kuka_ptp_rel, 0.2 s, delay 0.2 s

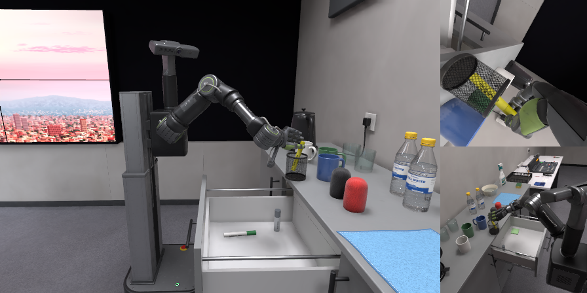R joints 139 4 -38 92 -73 86 -27, 593 -259 987, 97 9 -24, -9 100 0, 13, tips 17 39 111, 25 68 113, 7 69 114, -11 64 112, -28 66 99. Torso joints 664. Camera 253 -1190 1208, 3 97 -23, 100 -3 0

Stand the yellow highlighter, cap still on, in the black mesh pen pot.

PTP_REL {A1 -0.68, A2 0.29, A3 0.27, A4 -0.09, A5 0.24, A6 -0.01, A7 -0.66}
GRIP(0.0)
